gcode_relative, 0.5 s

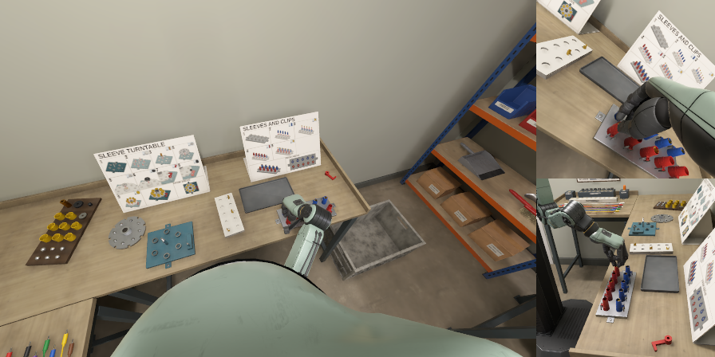R 475 -234 78, 6 1 -100, 100 4 6, 0, tips 19 48 149, 32 67 150, 8 68 150, -13 49 75. Base. Head -17 52. Camera 102 -22 884, 59 -18 -79, -29 -96 0

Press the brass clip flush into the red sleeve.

G91 G1 X-0.9 Y0.2 Z0.4 A0.0 B0.0 C0.0 S2.2
M100 (index) 0.0 2.4 -0.1
M100 (middle) 0.0 2.1 0.0
